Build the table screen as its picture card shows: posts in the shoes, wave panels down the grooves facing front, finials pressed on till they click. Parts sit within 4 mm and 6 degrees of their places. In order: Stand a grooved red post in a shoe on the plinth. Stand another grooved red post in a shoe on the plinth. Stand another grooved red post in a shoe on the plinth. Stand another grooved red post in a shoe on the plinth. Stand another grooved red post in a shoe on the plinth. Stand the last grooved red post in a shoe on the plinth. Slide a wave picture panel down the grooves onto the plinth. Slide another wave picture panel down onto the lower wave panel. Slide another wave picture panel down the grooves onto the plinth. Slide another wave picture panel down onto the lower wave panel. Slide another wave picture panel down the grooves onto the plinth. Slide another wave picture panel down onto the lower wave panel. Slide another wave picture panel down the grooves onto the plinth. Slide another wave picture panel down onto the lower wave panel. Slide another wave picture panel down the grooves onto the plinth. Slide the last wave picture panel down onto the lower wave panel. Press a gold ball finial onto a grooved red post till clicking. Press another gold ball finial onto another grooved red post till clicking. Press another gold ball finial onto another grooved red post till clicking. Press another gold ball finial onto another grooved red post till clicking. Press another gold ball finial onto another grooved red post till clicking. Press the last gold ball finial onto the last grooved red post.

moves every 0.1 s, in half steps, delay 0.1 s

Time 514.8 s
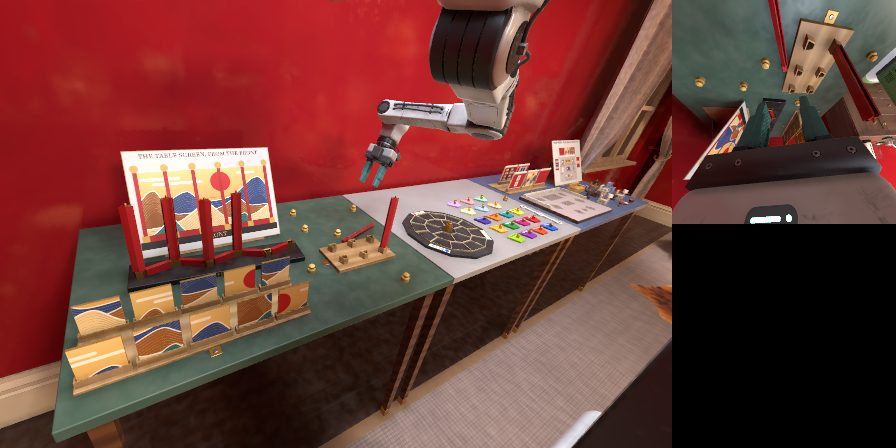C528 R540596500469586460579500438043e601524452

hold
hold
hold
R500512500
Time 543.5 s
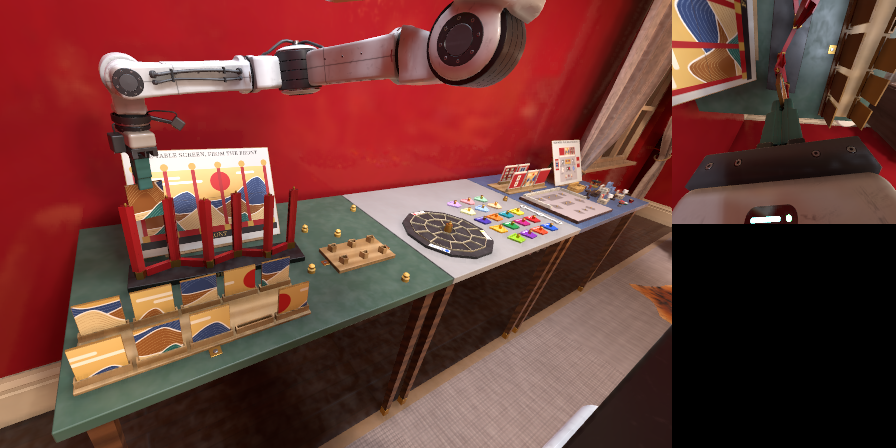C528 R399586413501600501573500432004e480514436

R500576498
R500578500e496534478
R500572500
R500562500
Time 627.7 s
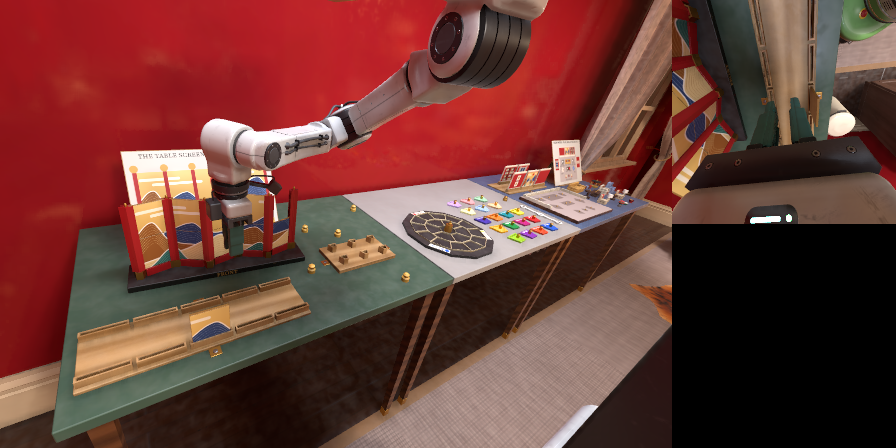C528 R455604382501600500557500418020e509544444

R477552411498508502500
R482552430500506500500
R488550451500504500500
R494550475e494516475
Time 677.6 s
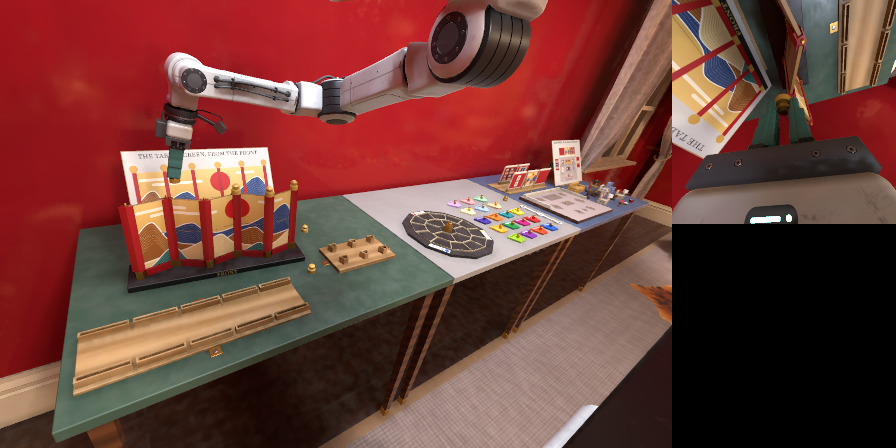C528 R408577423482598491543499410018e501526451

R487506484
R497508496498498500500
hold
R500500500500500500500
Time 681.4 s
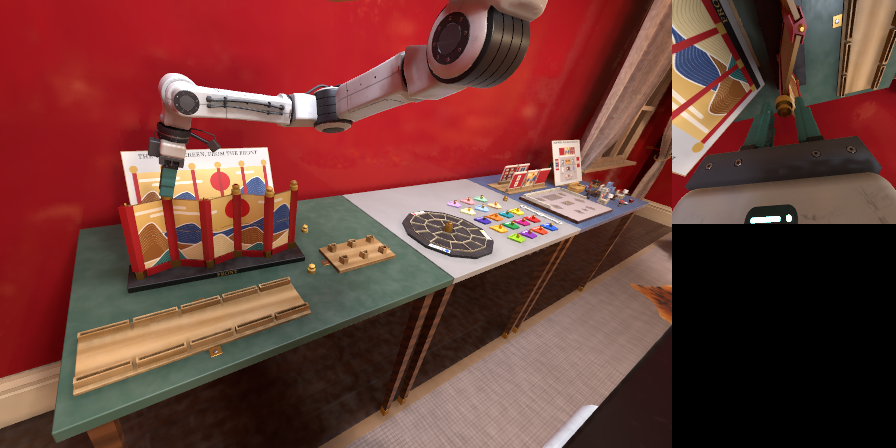C528 R406588421480597489545499411031e501532448

R500496500
R500486500
R500470500
R501448506e496470515
R503436516500500498503
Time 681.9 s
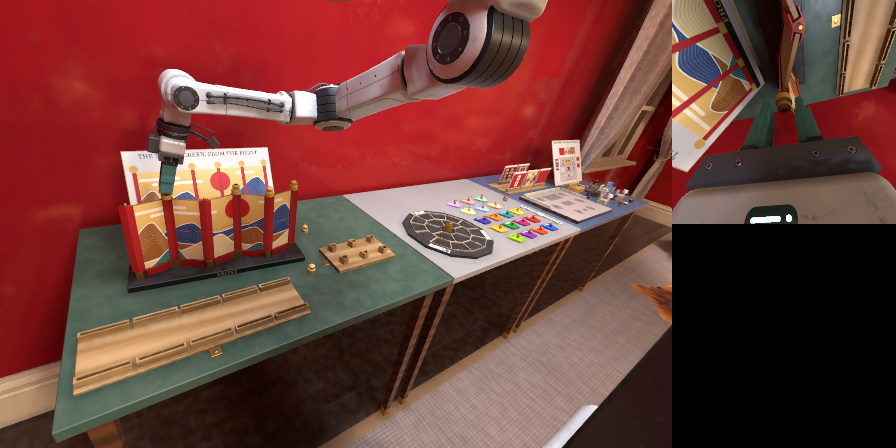C528 R406584421480597489545499411031e501529449

R504456534502500498500
R509490551502500498500
R524520571501500496500
R542538580501500494500
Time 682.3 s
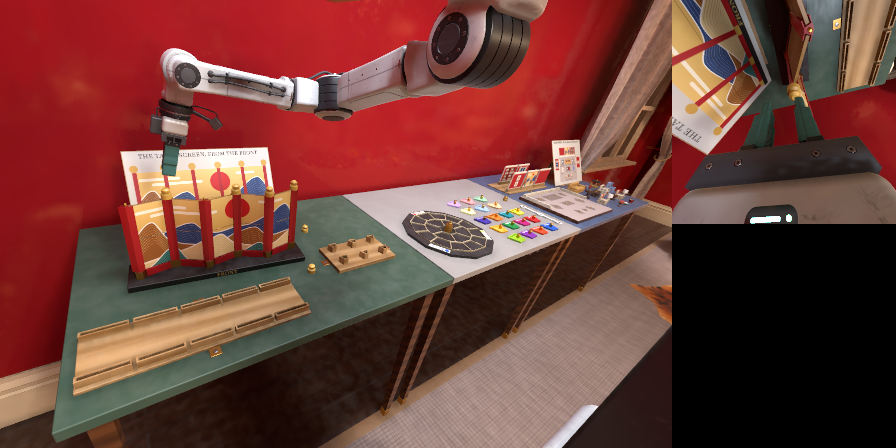C528 R408577429481598490545500411034e504525453

R558548579503500493500e555514525
R569548572503500495500
R578546564503500495500
R581548559503500495500
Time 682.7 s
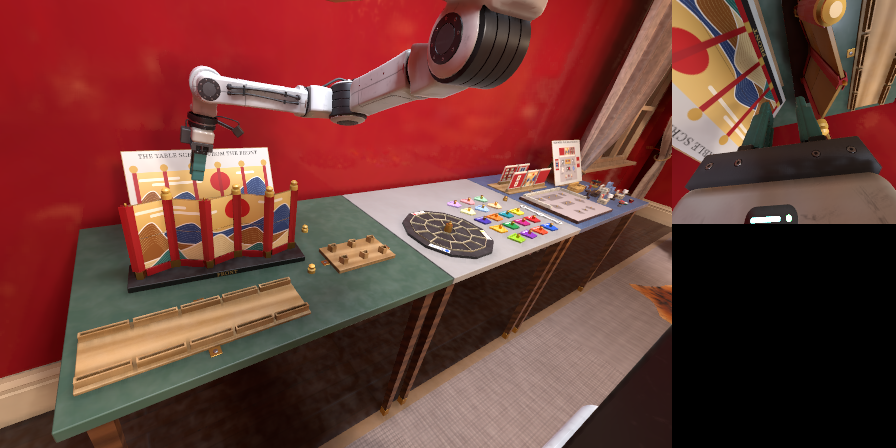C528 R421587446485599492545499411034e517530458

R581548557503500495500e570520517
R583548557503500493500e569516515
R583548557503500493500e569516511
R583548557503500495500e568518507
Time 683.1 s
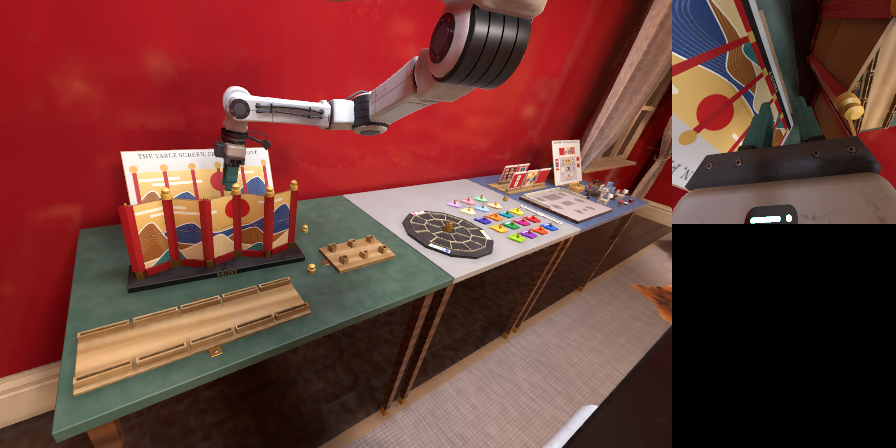C528 R438597458489599494545500411034e532534461

R583548557503500495500e566514505
R583548557503500493500
R581548557503500493500
R581546557503500495500
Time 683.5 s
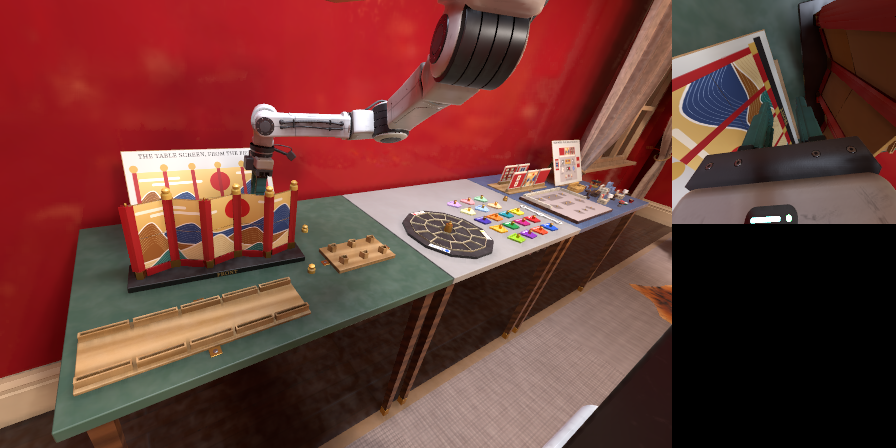C528 R455608470493600496545500411034e546537461

R583548557503500495500
R583548557503500495500e552506495
R583548557503500493500e544502497
R583546559503500493500e540502495
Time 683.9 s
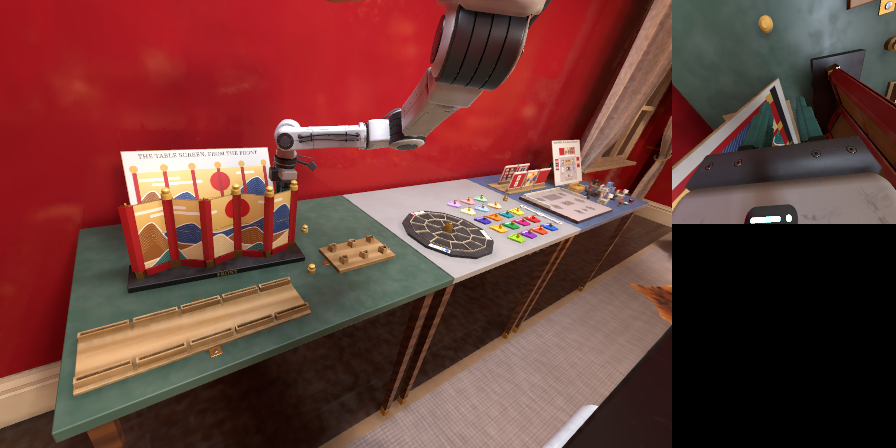C528 R473618482496600498545500411034e556539460

R576546552503500495500e534506494
R565542546
R541538528502500498500
R518530513
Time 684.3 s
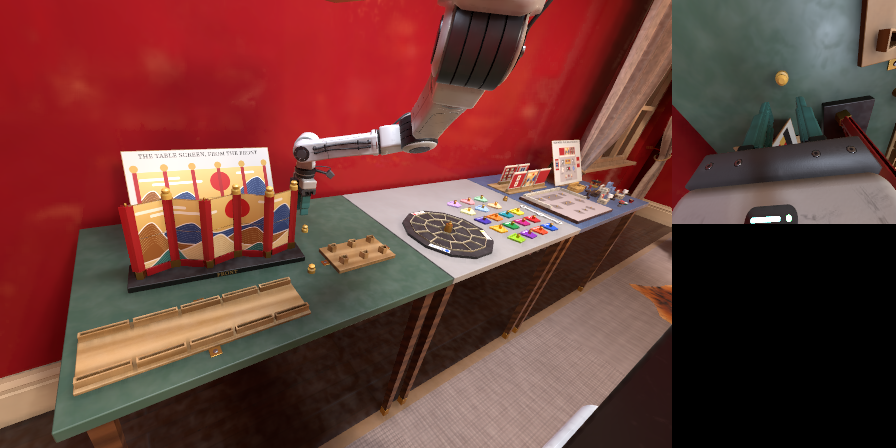C528 R488628493499600500545500411034e562541458

R504518501
hold
hold
hold
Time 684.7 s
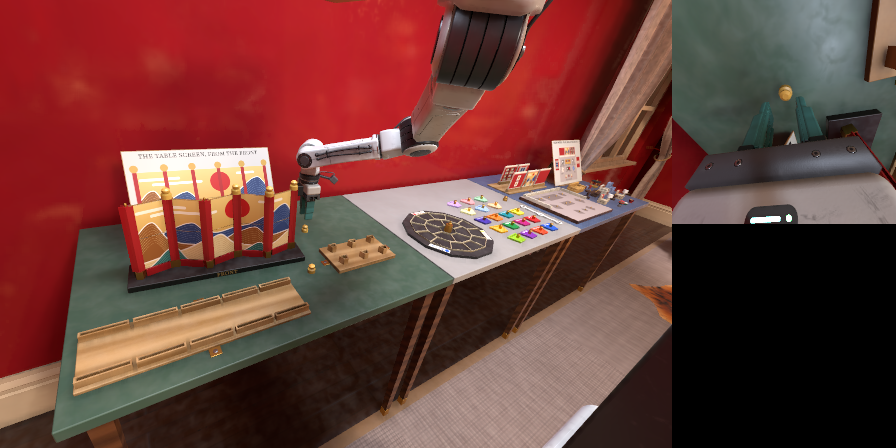C528 R489631494500600500545500411034e562542458

hold
R500512500
R502526498
R503538495500500498500
R504544497
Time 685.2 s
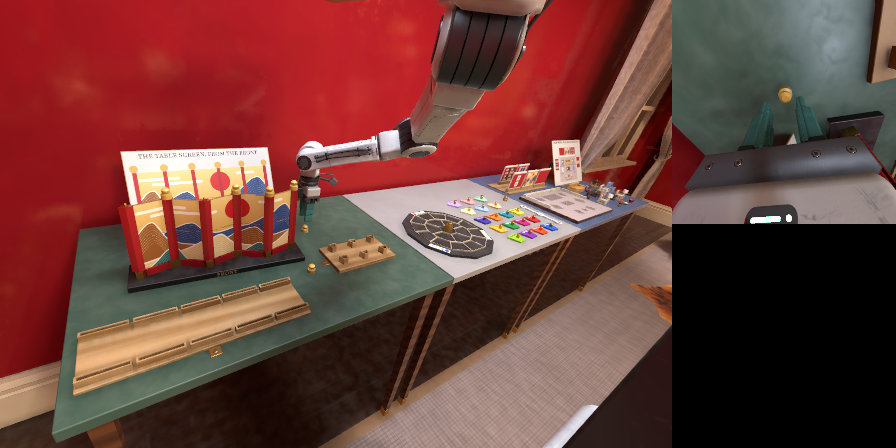C528 R489635493500600500545500411034e560544457

R500540498
R500530500
R500516500
hold
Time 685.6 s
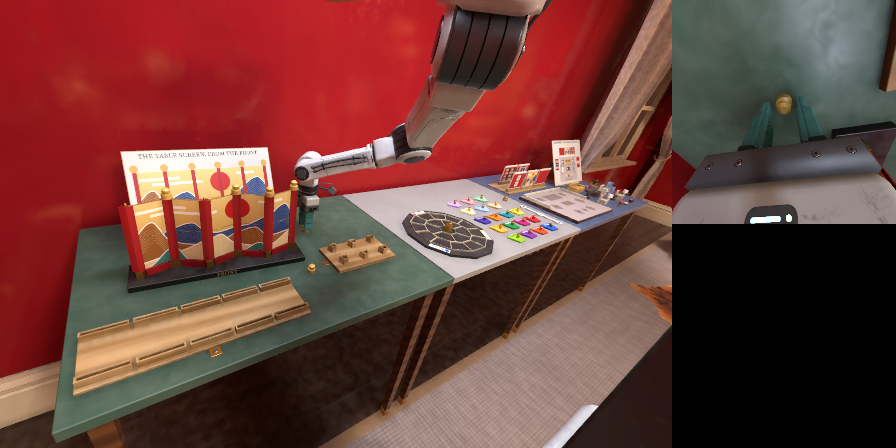C528 R490643493500600500545500411034e557547455

hold
R500498500500500500466
hold
hold
hold
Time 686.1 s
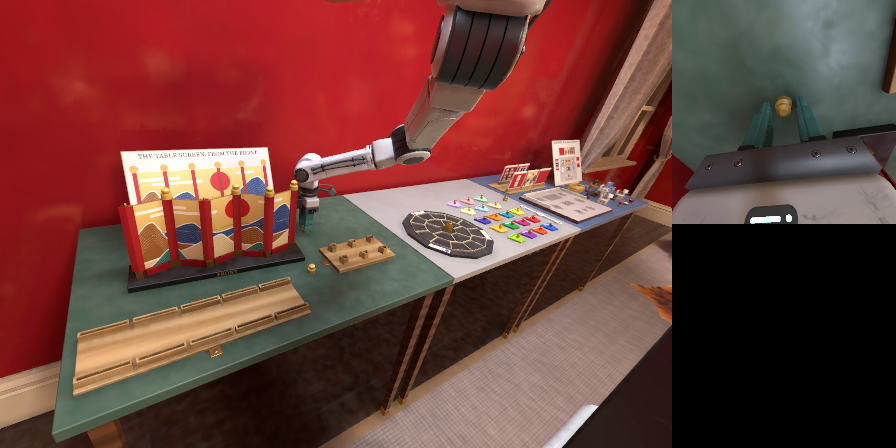C528 R490643493500600500545500411028e557547455

hold
hold
hold
hold
R500486500
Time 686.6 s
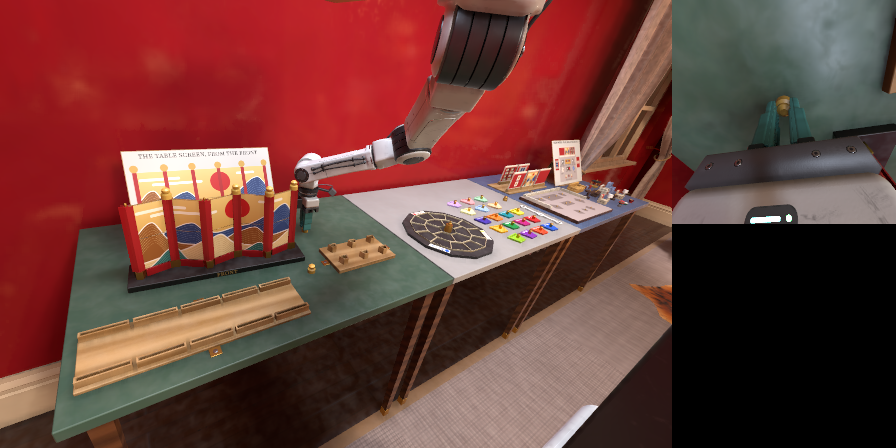C528 R490643493500600500545500411018e557547455

R500466500
R498436498e523470518
R491414493e526460524
R480402487e518458523
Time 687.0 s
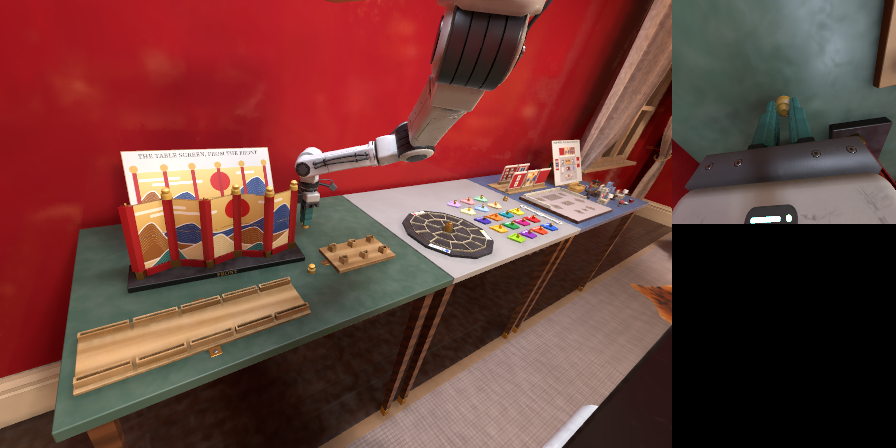C528 R489633493500600500545500411018e561542458

R464400480e502462522
R446410469e481466521
R433424461
R421438454
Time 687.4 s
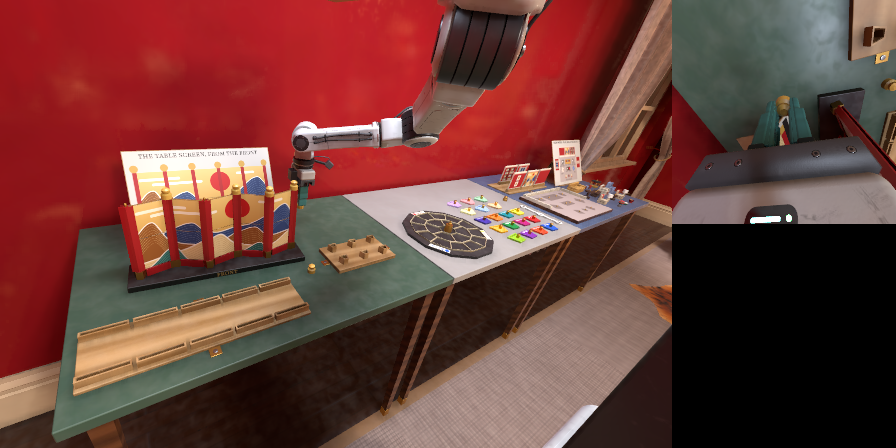C528 R480613488500600500545500411018e559535462

R412448450
R410454450e426484508
R410458448e424480505
R410458448e421484499
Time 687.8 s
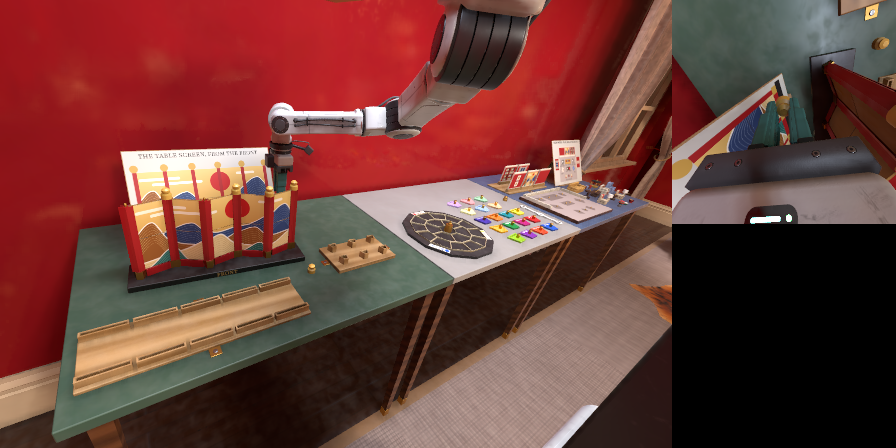C528 R462602478501600500545500411018e544531464

R410458448e418482496
R414458446e420480493
R417456439e423480489
R427456429e431484485
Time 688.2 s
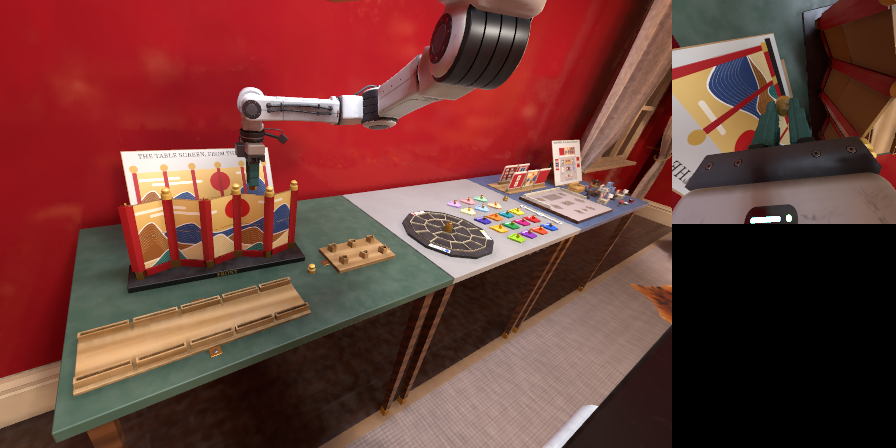C528 R443594466501600500545499411018e526527462

R436456420e438484484
R452458409e449488484
R465460402e455490485
R479462398e463494486
